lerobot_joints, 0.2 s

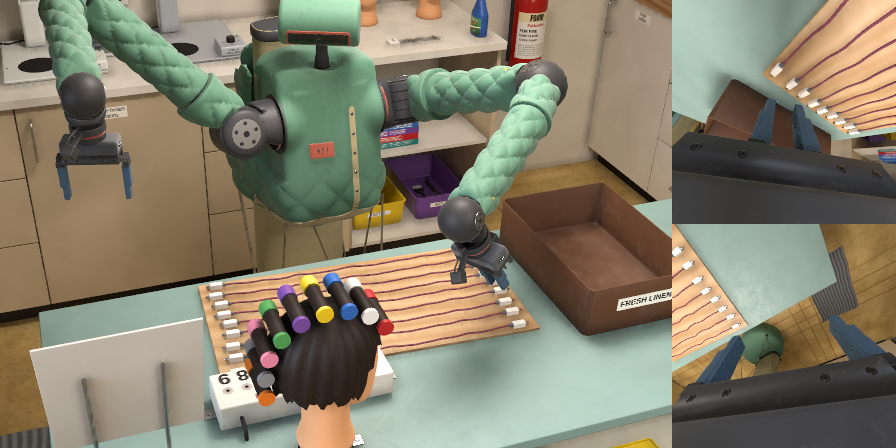R joints 17 140 -22 106 -44 80 17, 487 -678 306, 0 1 -100, -38 -92 -1, 110. L joints 116 11 -116 76 105 -105 -16, 866 33 131, -5 52 -85, -95 -29 -12, 23. Torso joints 511. Base. Camera 2145 -910 1210, -78 35 -52, 41 91 0
{"right_j1.pos": 17.1, "right_j2.pos": 139.6, "right_j3.pos": -21.8, "right_j4.pos": 106.3, "right_j5.pos": -43.6, "right_j6.pos": 80.4, "right_j7.pos": 17.4, "right_grip.pos": 100, "left_j1.pos": 115.9, "left_j2.pos": 11.4, "left_j3.pos": -116.3, "left_j4.pos": 75.7, "left_j5.pos": 105.0, "left_j6.pos": -105.1, "left_j7.pos": -16.2, "left_grip.pos": 21, "t1.pos": 510.8, "forward.pos": 0.0, "left.pos": 0.0, "turn_left.pos": 0.0}

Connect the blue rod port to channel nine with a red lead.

{"right_j1.pos": 17.8, "right_j2.pos": 138.0, "right_j3.pos": -20.7, "right_j4.pos": 106.3, "right_j5.pos": -45.1, "right_j6.pos": 81.9, "right_j7.pos": 35.8, "right_grip.pos": 100, "left_j1.pos": 115.4, "left_j2.pos": 11.1, "left_j3.pos": -117.7, "left_j4.pos": 76.9, "left_j5.pos": 101.3, "left_j6.pos": -104.6, "left_j7.pos": -24.8, "left_grip.pos": 21, "t1.pos": 510.2, "forward.pos": -0.2, "left.pos": 0.0, "turn_left.pos": 0.0}
